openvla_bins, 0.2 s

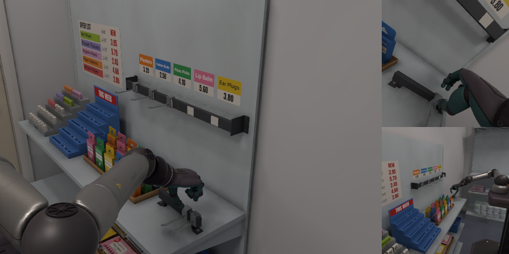R -9 205 996, 17 85 51, 76 -44 48, 29, tips 15 25 124, 24 69 126, 7 69 125, -10 40 66, -22 39 60. Base. Camera 642, 1 -93 -37

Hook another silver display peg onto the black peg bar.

127 138 132 127 129 126 79 128 128 128 128 128 128 128 128 128 128 128 128 128 128 128 128 128 128
